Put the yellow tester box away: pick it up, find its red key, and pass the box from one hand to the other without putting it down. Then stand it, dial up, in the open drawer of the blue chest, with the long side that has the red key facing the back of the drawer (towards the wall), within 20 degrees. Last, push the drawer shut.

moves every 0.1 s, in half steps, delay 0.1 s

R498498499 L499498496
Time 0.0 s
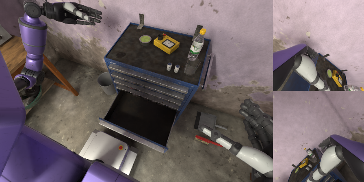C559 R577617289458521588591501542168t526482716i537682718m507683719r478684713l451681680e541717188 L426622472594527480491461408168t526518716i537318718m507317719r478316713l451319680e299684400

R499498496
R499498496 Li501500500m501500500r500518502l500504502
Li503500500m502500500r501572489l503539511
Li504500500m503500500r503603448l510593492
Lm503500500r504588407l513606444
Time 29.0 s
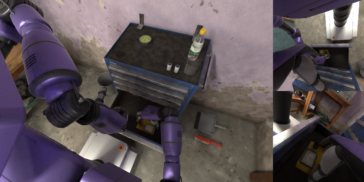C559 R511798342497600494409500542155t527491718i541673719m510673719r483575598l461574589e533727220 L461661324509561578465429560168t527518716i541317718m511317720r483430616l463432604e383563380

hold
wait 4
R500524500495500504500
R501552502491498505500
R501562502491498505500
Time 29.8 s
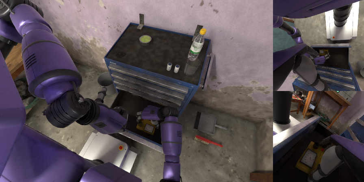C559 R511800342497600493409500542156t527491718i541673719m510673719r483575598l461574589e533727221 L461661324509561578465428560168t527518716i541317718m511317720r483430616l463432604e384563380

R501548504494498502500
R502534499
R500528500500500500500
R499524498
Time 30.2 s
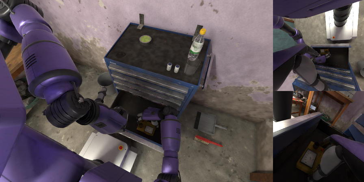C559 R511812342494599487408499540156t527491718i541673719m510673719r483575598l461574589e531728227 L461661324510561578465429560168t527518716i541317718m511317720r483430616l463432604e383563380

R499518498
R499508498499500498500
hold
hold
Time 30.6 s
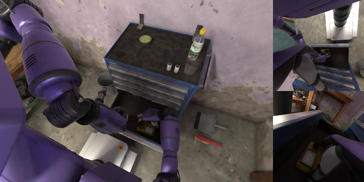C559 R511817342494599487408499540156t527491718i541673719m510673719r483575598l461574589e530728228 L461661324509561578465428560168t527518716i541317718m511317720r483430616l463432604e383563380

Rt500536504i499475503
hold
hold
hold
hold
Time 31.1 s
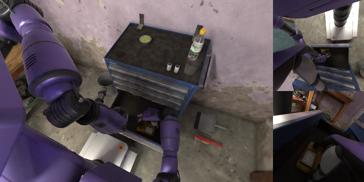C559 R511817343494599487408499540155t527491718i542672719m511673719r483575598l461574589e530728228 L461661324510561578465429560168t527518716i541317718m511317720r483430616l463432604e383563380

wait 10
Rt499535504
hold
hold
hold
hold
hold
R501498498t500519503i499486502m500489501
R501494498t500502500i500499500m500499500
Rt500499500i500501500m500501500
